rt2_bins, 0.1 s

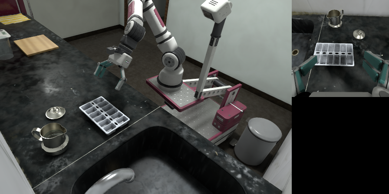R 839 108 151, 63 12 -77, 20 -98 0, 120. Camera 1136 762 659, -48 -61 -63, -82 57 7

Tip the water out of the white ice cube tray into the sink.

0 128 128 128 128 128 128 0
